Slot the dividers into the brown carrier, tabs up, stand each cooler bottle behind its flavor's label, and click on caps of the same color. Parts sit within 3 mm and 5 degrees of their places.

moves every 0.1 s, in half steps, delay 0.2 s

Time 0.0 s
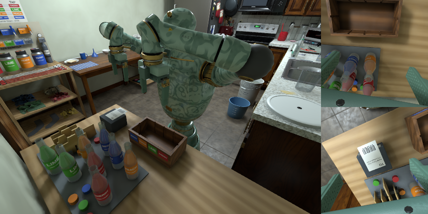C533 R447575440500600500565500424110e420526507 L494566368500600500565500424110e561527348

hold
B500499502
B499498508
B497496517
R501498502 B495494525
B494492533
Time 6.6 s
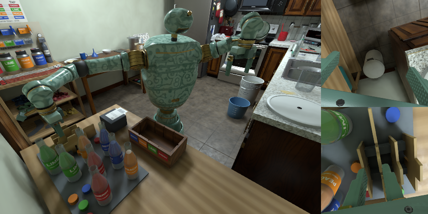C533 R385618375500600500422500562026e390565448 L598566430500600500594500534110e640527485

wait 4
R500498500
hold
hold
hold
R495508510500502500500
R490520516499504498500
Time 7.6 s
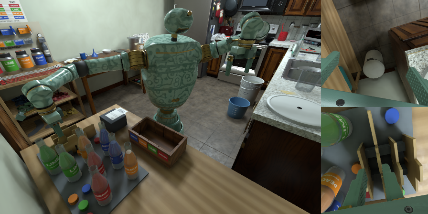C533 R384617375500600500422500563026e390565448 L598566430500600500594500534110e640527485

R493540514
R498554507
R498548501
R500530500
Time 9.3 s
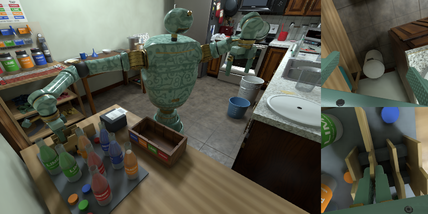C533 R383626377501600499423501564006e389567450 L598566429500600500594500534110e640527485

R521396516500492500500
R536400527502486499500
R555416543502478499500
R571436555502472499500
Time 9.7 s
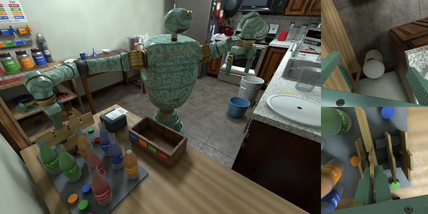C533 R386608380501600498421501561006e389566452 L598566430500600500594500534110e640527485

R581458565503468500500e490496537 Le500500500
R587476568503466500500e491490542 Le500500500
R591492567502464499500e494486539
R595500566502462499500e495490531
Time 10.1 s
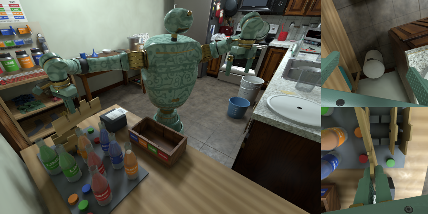C533 R401596392500600498410500543006e387566459 L598566430500600500594500534110e640527485

R599502560503460497500e498498513
R604502551503460497500
R609504539502458499500
R613504527500456497500
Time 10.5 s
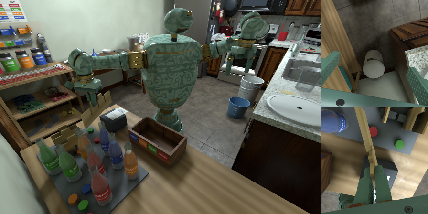C533 R424596406500600499401500513006e386564464 L598566430500600500594500534110e640527485

R614504516500456497500
R616506504502456499500
R616506491502456499500
R615506478502458499500
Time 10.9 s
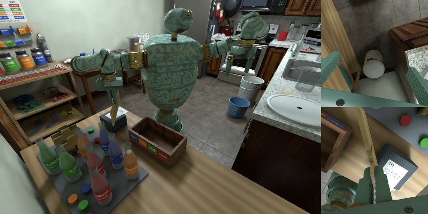C533 R445597410500600499401499485006e388562455 L598566430500600500594500534110e640527485

R611506466500460497500
R606506457500460497500e575478400
R603506449500460497500e583474409
R600508444499462498500
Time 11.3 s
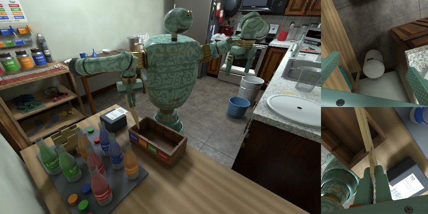C533 R468598404500600500410500456006e399558431 L598566430500600500594500534110e640527485

R597510441499464498500
R594512441499466498500
R585518446499468498500
R570522456499474498500
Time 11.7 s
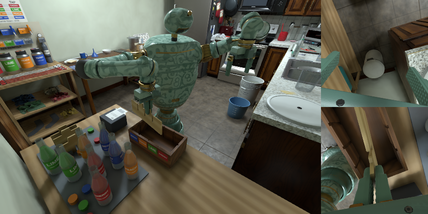C533 R489600392500600500426500433006e417553413 L598566430500600500594500534110e640527485

R546522471499482498500
R525520486
R510512497499496498500
R503504500
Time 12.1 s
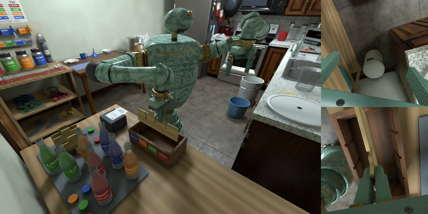C533 R502604384500600500438500422006e431554405 L598566429500600500594500534110e640527485

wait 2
R500500500
R498502501
R498506501501500502500
R497508503
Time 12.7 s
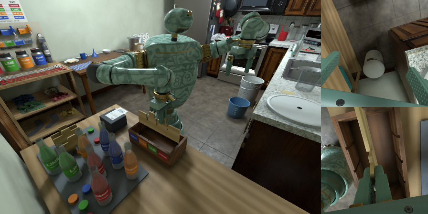C533 R503606383501600500438500421006e432555404 L598566430500600500594500534110e640527485

R497510503
R498510501498500501500
R500510500
R501508502
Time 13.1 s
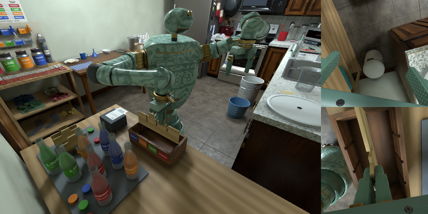C533 R502607384500600500438501421006e432555404 L598566430500600500594500534110e640527485

R498508501
R498504501
hold
hold
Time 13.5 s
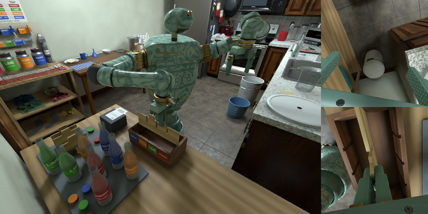C533 R502610383500600500438500421006e433556404 L598566430500600500594500534110e640527485

hold
R500512500
R498528501
R498546501
R498558501
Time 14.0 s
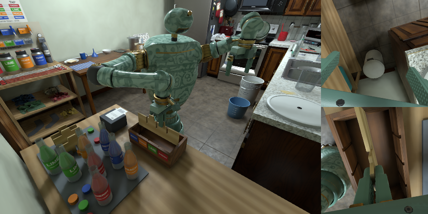C533 R502611383500600500438500421006e433557404 L598566430500600500594500534110e640527485

R500562500
R501556502
R498540501
R498524501
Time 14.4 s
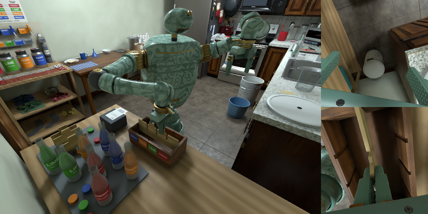C533 R502623383500600500438500421006e433563404 L598566430500600500594500534110e640527485

R498510501
hold
hold
R500500500
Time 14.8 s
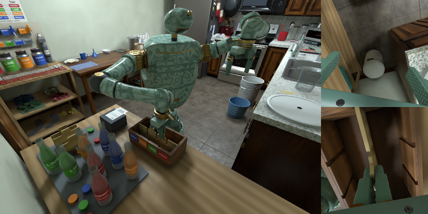C533 R502629383500600500438500421006e433566404 L598566430500600500594500534110e640527485

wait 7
R500498500500500500520
R500500500
hold
R500490503
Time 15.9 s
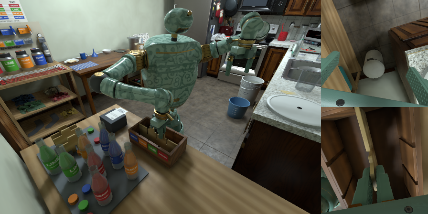C533 R502629383500600500438500421024e433566404 L598566430500600500594500534110e640527485

R500472503
R498444504
R494416505500502500500
R480402514500508500500
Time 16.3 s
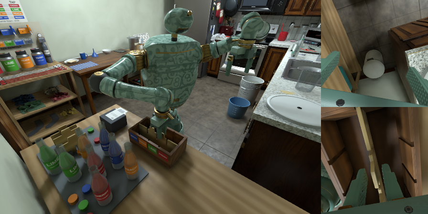C533 R502626383500600500438500421026e433565404 L598566430500600500594500534110e640527485

R464404528500514500500
R440432541500524500500
R415470549503534500500
R397496540503540500500
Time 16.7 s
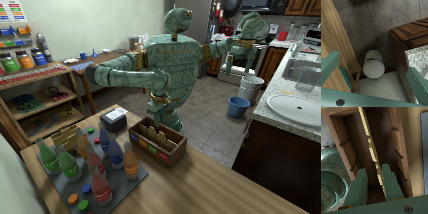C533 R497605388500600499432500426026e424555408 L598566430500600500594500534110e640527485

R389506521501544502500
R387508507501546502500
R385510498501548502500
R384510491501548502500
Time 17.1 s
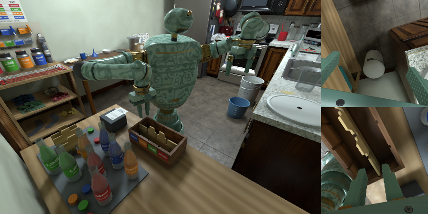C533 R478604394501600499416500446026e410557419 L598566430500600500594500534110e640527485

R386510484501548502500
R387510478498548501500
R387510475498548501500
R386510474500548503500
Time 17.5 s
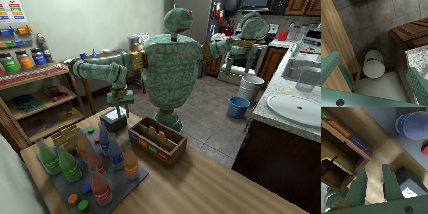C533 R454606392501600500402501478026e396560435 L598566430500600500594500534110e640527485

R387510473501548502500
R388510470501546502500
R389510468500546503500
R389514468500546503500
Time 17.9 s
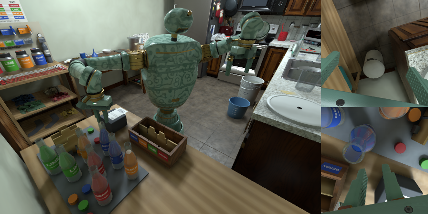C533 R428608385502600500402502518026e390562448 L598566430500600500594500534110e640527485

R389516468498548501500
R397518472498544501500
R408522476498538504500
R435524482498528504500
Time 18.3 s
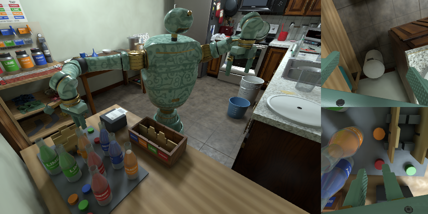C533 R408611379502600500411502546026e389562450 L598566430500600500594500534110e640527485

R461522488500516503500
R480514496
R492506499498502501500
hold
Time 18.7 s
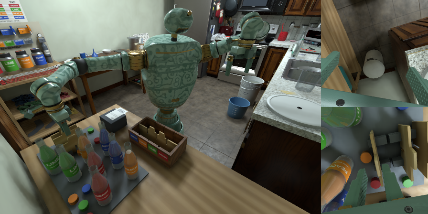C533 R393616375501600500423501564026e390562448 L598566430500600500594500534110e640527485

hold
R501502502
R501516502
R500534500
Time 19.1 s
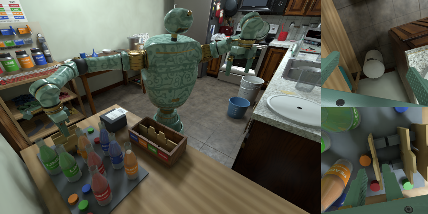C533 R393616375501600499423501564026e390562448 L598566430500600500594500534110e640527485

R500550500
R500560500
R501550502
R501532502
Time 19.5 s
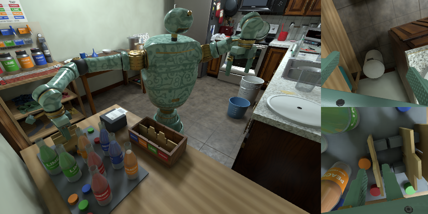C533 R393623375501600499423501564026e390562447 L598566430500600500594500534110e640527485

R498514501
R498504501
hold
R500498500500500500475
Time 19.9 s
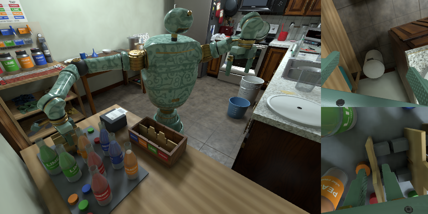C533 R393631374501600499423501564026e391563446 L598566430500600500594500534110e640527485

hold
hold
hold
hold
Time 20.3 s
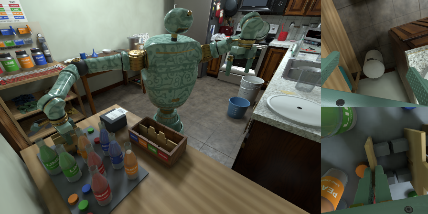C533 R393631374501600499423501564005e391563446 L598566430500600500594500534110e640527485

hold
R501482502
R504460505
R516438518
R533428532
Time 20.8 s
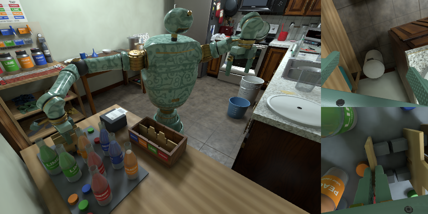C533 R393629375501600499423501564006e391563447 L598566429500600500594500534110e640527485

R554438554
R571454571
R580464576e488502547
R588468572e491506539
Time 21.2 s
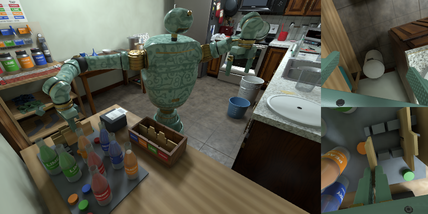C533 R401616383500600498423501564006e388561454 L598566430500600500594500534110e640527485

R593472566503498497500e497502518
R596470557e498504504
R601470548
R606470538
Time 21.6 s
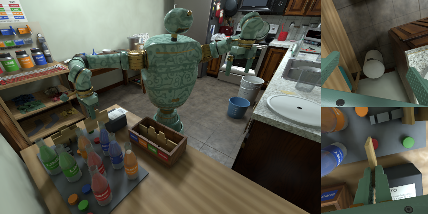C533 R420609398500600499423501563006e386561462 L598566430500600500594500534110e640527485

R609472526502498499500
R611472513
R613474501
R613476491
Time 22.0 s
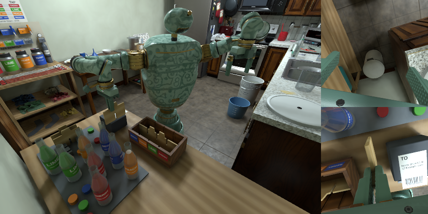C533 R442603405500600499422500563006e388561455 L598566430500600500594500534110e640527485

R611476476502498499500
R609478465
R607482456
R602486450e583484416
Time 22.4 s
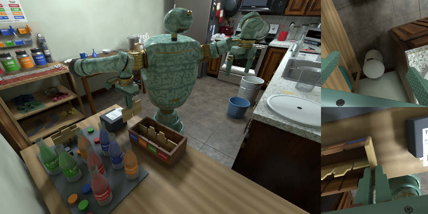C533 R468597400500600500422500562006e402558427 L598566430500600500594500534110e640527485

R597498444
R588514443
R566542457499498498500
R539562475
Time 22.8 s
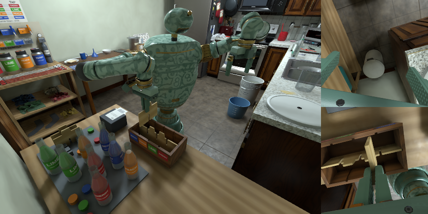C533 R486596390500600500422500562006e416556413 L598566430500600500594500534110e640527485

R519556489
R506538498
R501518502
hold
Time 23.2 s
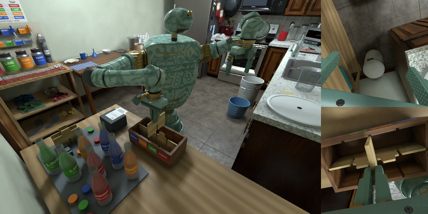C533 R494607385501600500421500561006e425562407 L598566430500600500594500534110e640527485

hold
R500500500
hold
R501502502
R501506502
R500508500
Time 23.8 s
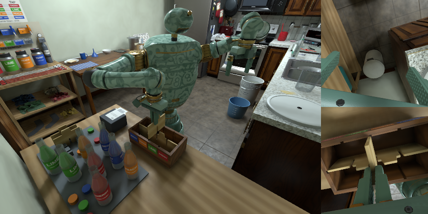C533 R494608385501600500421501561006e425562407 L598566430500600500594500534110e640527485

R498510501
R498510501
R500508500
R500506500
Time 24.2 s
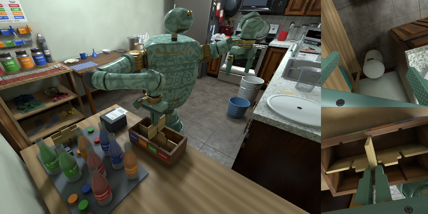C533 R494610385501600500421500561006e425563407 L598566430500600500594500534110e640527485

hold
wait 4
R500498503
hold
hold
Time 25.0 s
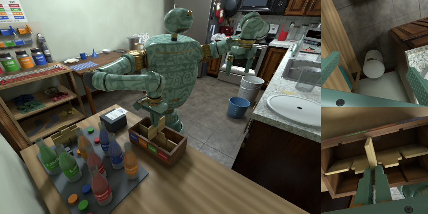C533 R494611385501600500421500562006e425564407 L598566430500600500594500534110e640527485

R498512501
R498528501
R501548502
R501560502
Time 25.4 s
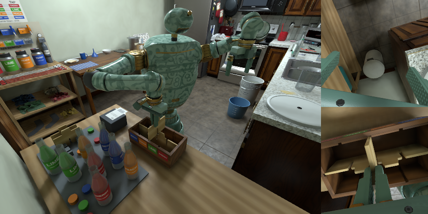C533 R494612385501600500421501561006e425564408 L598566430500600500594500534110e640527485

R500562503
R500556503
R500540503
R501524502
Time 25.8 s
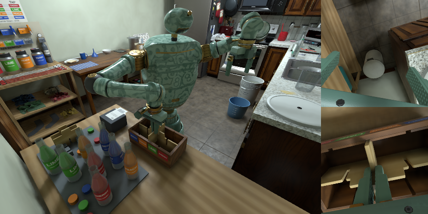C533 R494624385501600500421500562006e425570408 L598566430500600500594500534110e640527485

R501510502
hold
hold
R500500500
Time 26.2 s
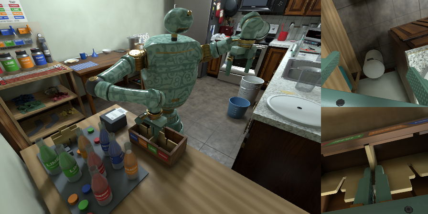C533 R494630385501600500421501562006e425573408 L598566430500600500594500534110e640527485

hold
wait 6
R500500500500500500521
hold
hold
